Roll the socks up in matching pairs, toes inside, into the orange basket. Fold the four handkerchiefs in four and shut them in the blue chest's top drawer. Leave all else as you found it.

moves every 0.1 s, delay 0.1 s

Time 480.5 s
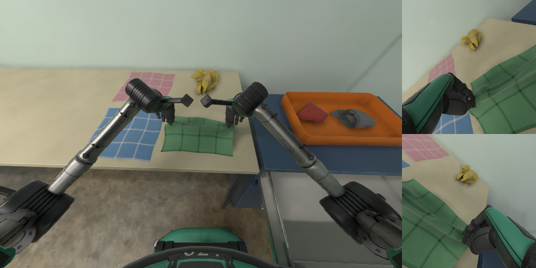C552 R531604346500600500506500600000t516535624i521549625m503547625r487547622l472549609e588588267 L475604349500600499495499400000t516461625i521448626m504454625r487453621l472451609e419586267 E500545

R500483500500499500500 L499483498500499500500
R500483499500499501500 L500483498500499500500
R500484498500498501500 L500484497500499500500
R500486497 L500486495500499500500
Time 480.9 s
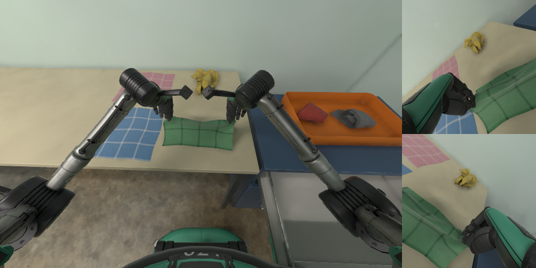C552 R531596345500600499503501600000t516535624i521549625m503547625r487547622l472549609e588586270 L475597348500600500497500400000t516461625i521448626m504454625r487453621l472451609e419584269 E500545

R500487494 L499487493
R500487493 L499488492
R500488492 L500488491
R499488492 L500488491
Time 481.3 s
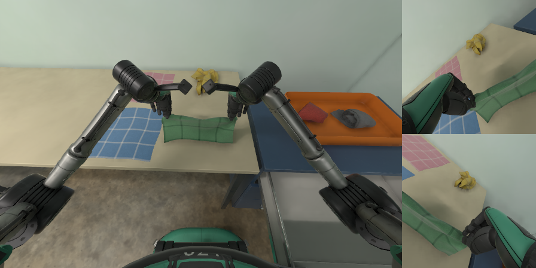C552 R531591343500600500502500600000t516535624i521549625m503547625r487547622l472549609e588585271 L475592346500600500497500400000t516461625i521448626m504454625r487453621l472451609e419584270 E500545

R499488492 L500488492
R499488493e502495505 L500488492
R500488493e502495505 L500488492
R500488493 L500488492
